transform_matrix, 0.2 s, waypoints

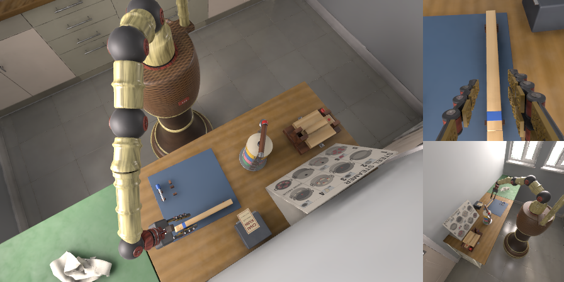R 671 -312 89, 13 67 -73, 98 -20 0, 42. Base. Camera 762 -248 1164, -29 21 -94, 60 80 -1
matrix: 0.144 0.981 0.132 0.671 0.719 -0.195 0.667 -0.312 0.679 -0.002 -0.734 0.089; gripper: 0.042
base: 0.000 0.000 0.000

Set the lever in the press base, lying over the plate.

matrix: 0.143 0.981 0.133 0.671 0.716 -0.195 0.670 -0.307 0.683 0.000 -0.730 0.082
